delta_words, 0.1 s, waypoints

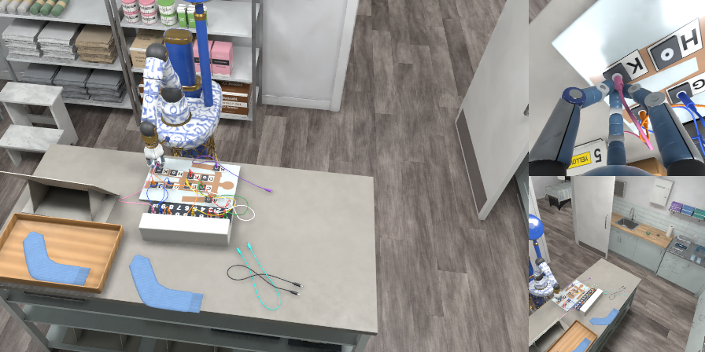R -492 1736 1526, 0 100 0, 35 0 -94, 1, tips 0 -11 148, 4 10 148, -4 1 144. Base. Camera 1796, 1 76 65, 100 -1 0

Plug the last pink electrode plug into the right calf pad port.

R down 6 away 1 tipaway 0 close 1t500508495i494489494m506498497 B500500500
